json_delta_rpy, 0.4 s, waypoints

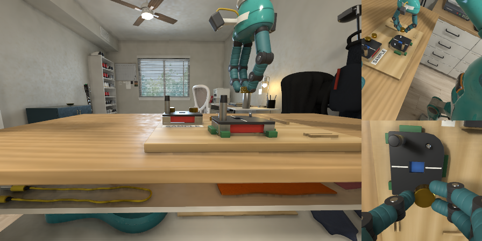R 504 -59 113, 1 0 -100, 95 30 1, 16, tips 0 -16 146, 12 17 147, -12 18 147. L 299 268 322, 29 -84 -46, -86 -44 27, 126, tips 0 75 145, 12 -74 147, -12 -74 147. Base. Camera 180 18 88, 97 19 -17, 19 -98 0

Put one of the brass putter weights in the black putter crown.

{"right": {"position": {"x": 10.1, "y": -23.9, "z": -26.6}, "rotation": {"roll": 0.0, "pitch": 0.0, "yaw": 0.5}, "grip": 0.01, "thumb": {"thumb_x": 0.0, "thumb_y": 6.4, "thumb_z": -2.4}, "index": {"index_x": 0.0, "index_y": -5.1, "index_z": -1.7}, "middle": {"middle_x": 0.0, "middle_y": -5.8, "middle_z": -1.8}}, "left": {"position": {"x": -0.1, "y": 0.3, "z": 0.4}}}
